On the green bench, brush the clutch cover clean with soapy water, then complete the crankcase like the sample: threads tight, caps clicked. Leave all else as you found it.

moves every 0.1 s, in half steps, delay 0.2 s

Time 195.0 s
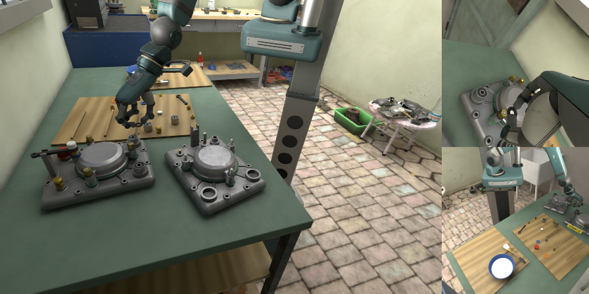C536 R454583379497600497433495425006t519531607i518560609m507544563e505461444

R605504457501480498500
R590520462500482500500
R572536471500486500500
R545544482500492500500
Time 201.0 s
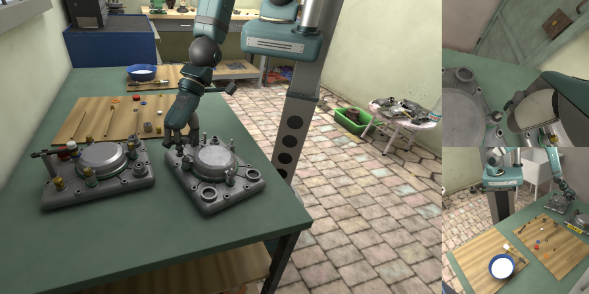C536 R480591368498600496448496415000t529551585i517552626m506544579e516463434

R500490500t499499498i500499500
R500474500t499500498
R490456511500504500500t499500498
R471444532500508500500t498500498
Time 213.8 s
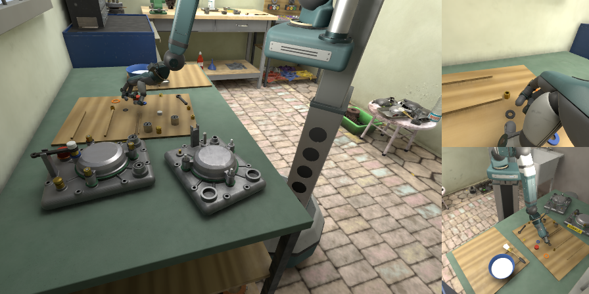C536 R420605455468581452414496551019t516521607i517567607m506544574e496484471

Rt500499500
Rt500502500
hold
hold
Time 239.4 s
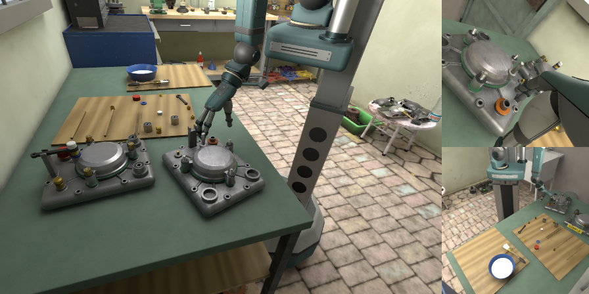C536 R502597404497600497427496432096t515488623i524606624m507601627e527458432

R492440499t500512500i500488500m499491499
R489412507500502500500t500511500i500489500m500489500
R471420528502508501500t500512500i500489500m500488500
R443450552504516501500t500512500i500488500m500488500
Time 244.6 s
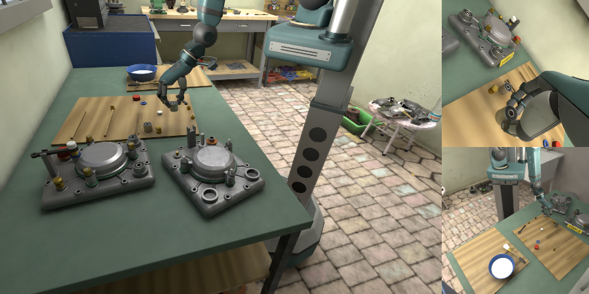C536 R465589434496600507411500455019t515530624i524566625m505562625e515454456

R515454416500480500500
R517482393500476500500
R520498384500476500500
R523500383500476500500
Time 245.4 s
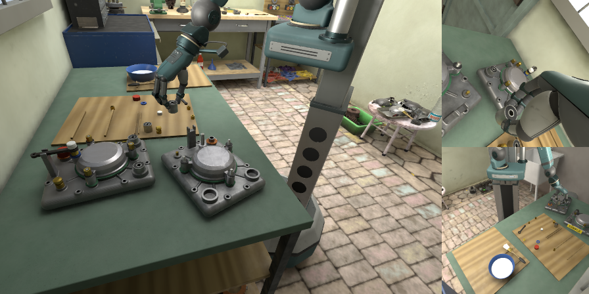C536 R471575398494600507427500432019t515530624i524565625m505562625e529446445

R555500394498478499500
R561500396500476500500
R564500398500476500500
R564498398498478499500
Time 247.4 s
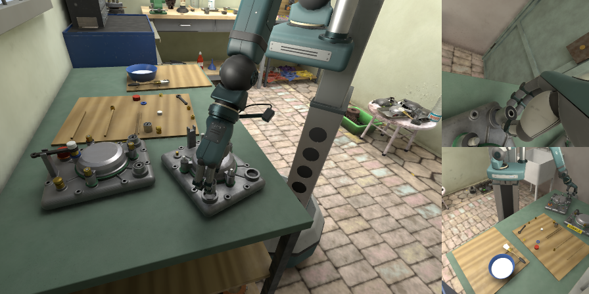C536 R499595345492600503458500409019t515530624i524565625m505562625e538469414

R500510500
R500508500
R500508500i498487496m501492497
R502508501
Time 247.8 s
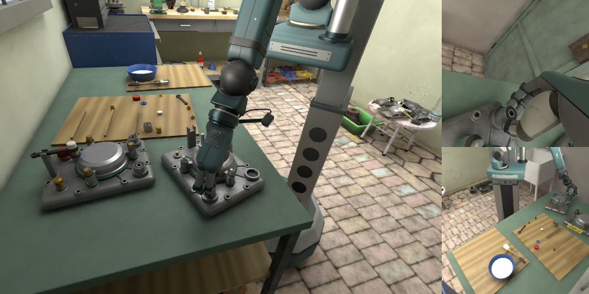C536 R499597344492600503458500409019t514530624i524565625m505562625e538472413

R502508501
hold
hold
R501508503t503525491i497486495m499490496
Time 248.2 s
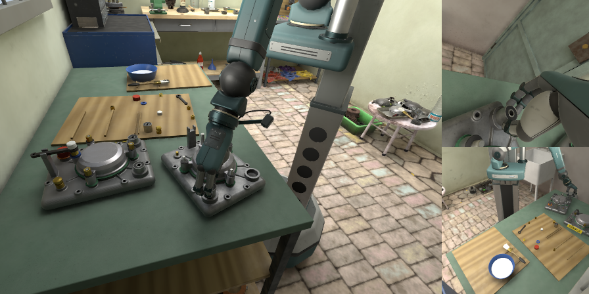C536 R499598344492600503458499409019t514530624i524565625m507562625e538472413

R501512503t505534485i496481493m499485494
R502516501t505535484i496480492
R501518503t506536484m499484494
R501518503i498479492
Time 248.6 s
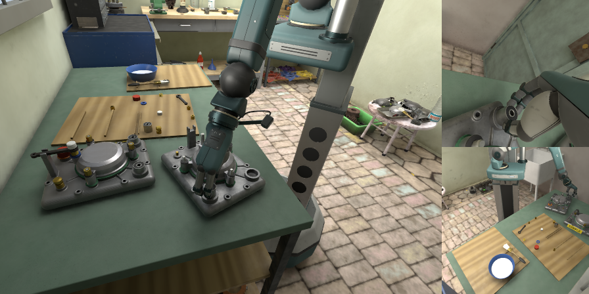C536 R499598344492600503458499409018t513531623i523565625m506562624e538473413

R503518503
hold
Rt510535484m501488494
R504512501
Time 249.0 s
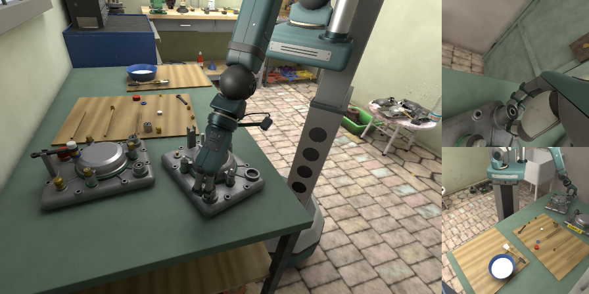C536 R499599344492600503458499409015t511532623i525564624m505559624e537474412

hold
Rt507527489i496484494m499491496
Rt502510498i498494499m499497499
Rt500499500i500501500m500501500
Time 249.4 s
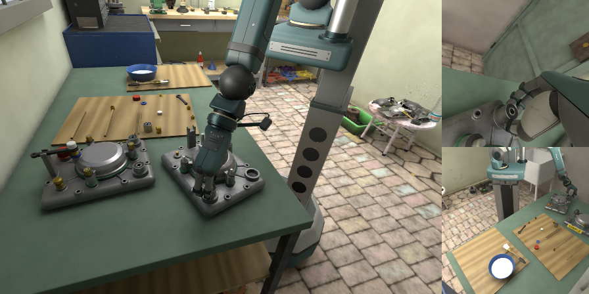C536 R499599344492600503458499409015t512531623i525564624m507559624e537474412

Rt500497500i501503500m500503500
R504510501501500498500t501495500i501505500m500505500
Rt503491500i500509500m500511500
Ri499510500m501512500
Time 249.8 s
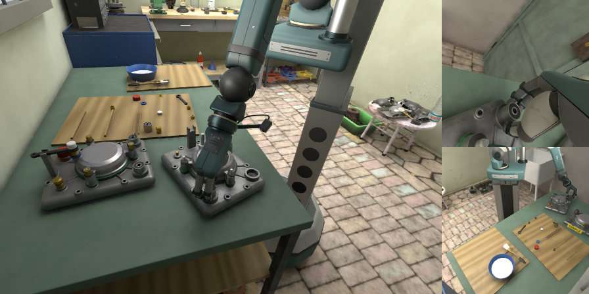C536 R499601344492600503458500409021t511529623i525567625m506562625e537474412

Rt503496501i499504501m501511501
R500498500i499498501
R500488500500500500500i499496500m500499500
R500476500m500497500
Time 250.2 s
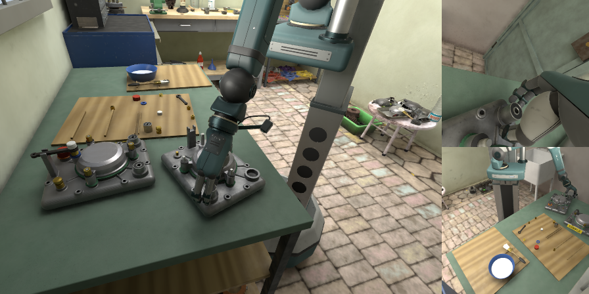C536 R499601344492600503458500409039t514521624i524576625m506575625e537475412

R500468500
R501468503m500498500
R499478502
R500492500
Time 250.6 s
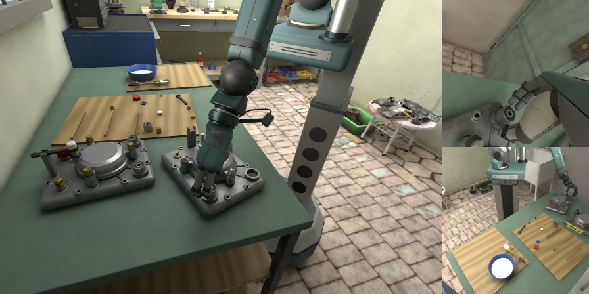C536 R499596344492600503458500409036t515521625i524572625m506573625e538472413

hold
hold
R500500500498506495500t500505500i500496500m500495500
R499500502496514492500
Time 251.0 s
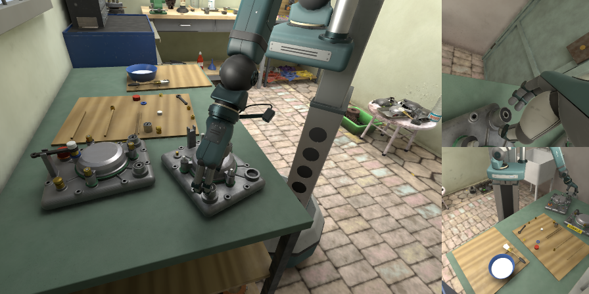C536 R499594344492600503458500409036t515521625i524572625m506572625e538470414

R499502502495516490500t500505500i500496500m500495500
R499502502495516490500t500505500i500496500m500495500
Rt500505500i500496500m500495500
Rt500505500i500496500m500495500
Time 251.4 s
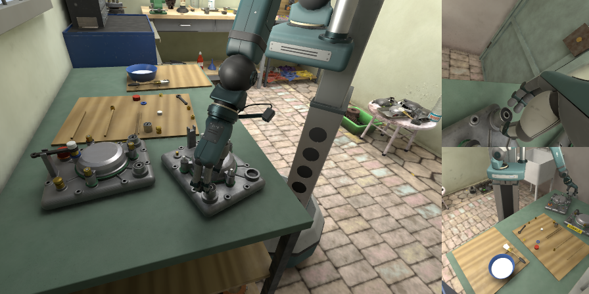C536 R500594344498600501450500413026t515526625i524568625m506566625e538470414

Rt500505500i500496500m500495500
Rt500505500i500496500m500495500
Rt500505500i500496500m500495500
Rt500505500i500496500m500495500
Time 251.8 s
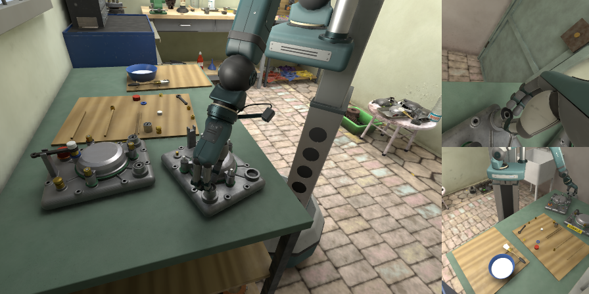C536 R500595344500600500448500415014t515532625i524563625m506560625e538470414

Rt500505500i500496500m500495500
Rt500505500i500496500m500495500
Rt500505500i500496500m500495500
Rt500501500i500495500m500500499
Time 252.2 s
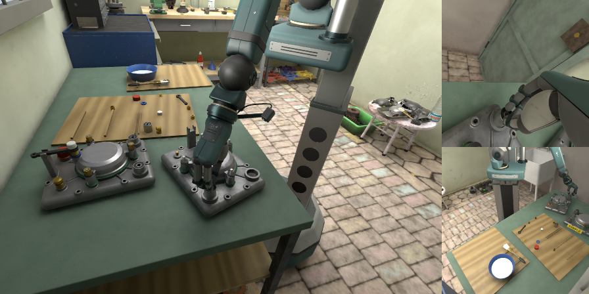C536 R500594344500600500448500415003t515538625i524558625m506554625e538470414

Ri500495500m500500499
Rt500503499m500499500
Rt501516495i499496498m499493498
Rt503529486i497490494m498486493
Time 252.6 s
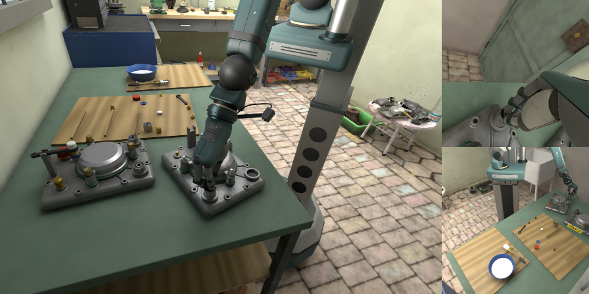C536 R500594344500600500448500415000t515539625i524553626m507553625e538470414

R501504498t506539477i496485491m498483489
R501510498
R501516498t505535479i497486493m496485491
R499522497
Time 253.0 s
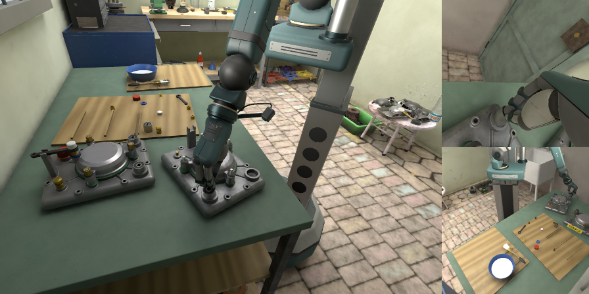C536 R500594344500600500448500415000t515545623i523551624m507549624e538470414

R499526497
R499530497i501484492m498486491
R501536496
R499538497500500500500
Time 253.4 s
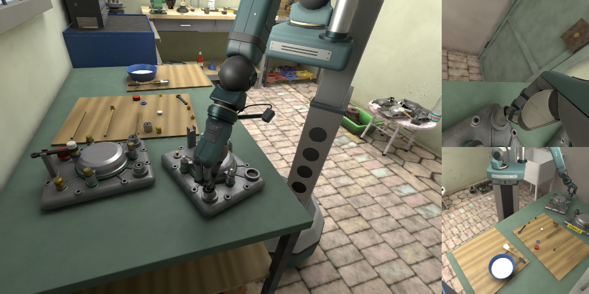C536 R500595344500600500448500415000t514544623i518552624m506548623e538471414

R497540497
R497538497
R496534494
R495534492
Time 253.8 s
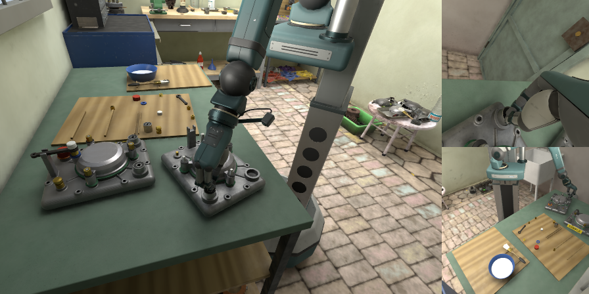C536 R500597344500600499448499415000t514541624i518548622m506546622e537472413

R496534494
R499534497
R500534500
hold
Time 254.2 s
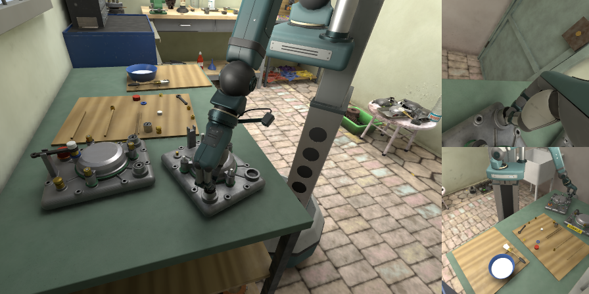C536 R500597344500600500448499415000t514541624i518548622m506545622e537473413

hold
R499534497
hold
hold
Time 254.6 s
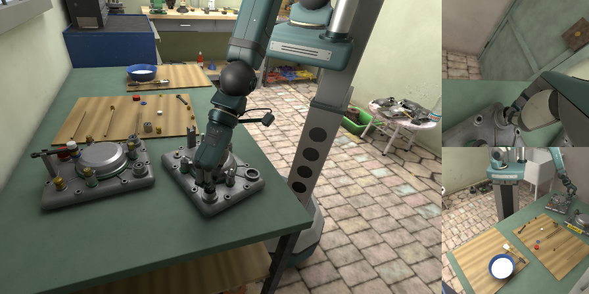C536 R500597344500600499448499415000t513541624i518548622m506545622e537473413

R497520497
R497506497
R494484498
R491462501500502500500
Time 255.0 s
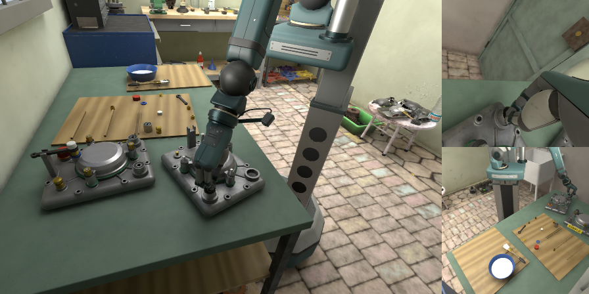C536 R500597344500600500448500415000t514541624i518548622m506545622e537472413

R488452504
R488460509500502500500
R494478506i502485493
R497494501
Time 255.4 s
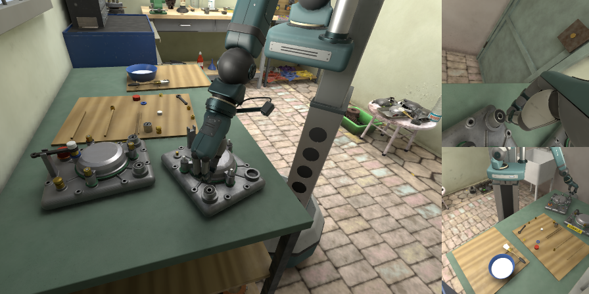C536 R498590345500600500447500415000t514543624i518551623m506547623e538468415

hold
Ri500484492
R500502500t504529484i501487494m499491494
R505512498t503521489i501491496m499494497
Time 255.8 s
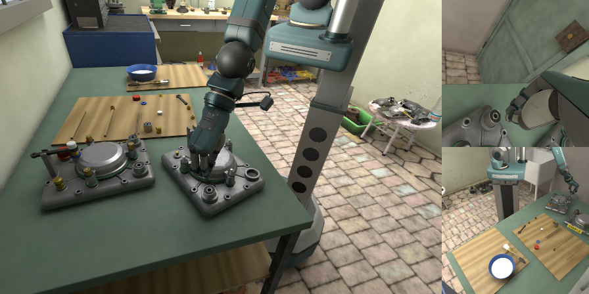C536 R498589345500600500447500415000t515545623i520552624m506546623e538465416

R508524495t501513494i499496499m499497499
R510532495498498499500t499504497i499501500m499501501
R508532495t499496500i499503501m501505502
R505520498m500504502
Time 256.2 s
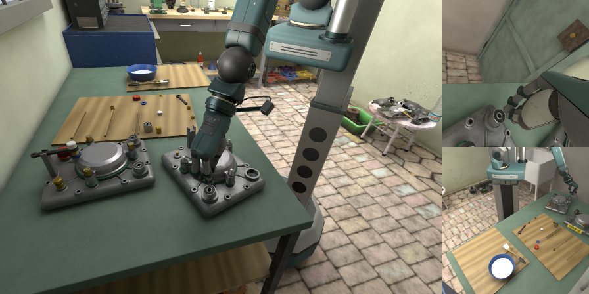C536 R499592345500600500447500415000t516548622i525553625m504546623e538467415

hold
Rm500503502
Ri500499500
R500500500
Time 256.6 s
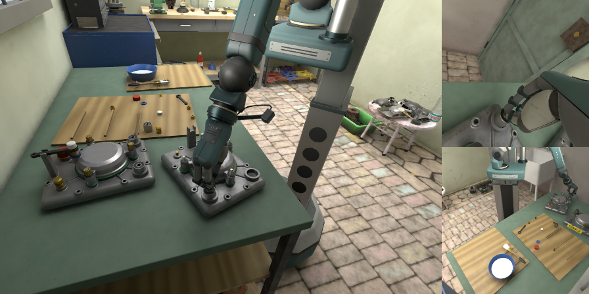C536 R500595344500600500447500415000t516545622i524555625m505548624e538470414

R502506501500498500500
R502512501
R500514500
R500514500500500500500i500499500
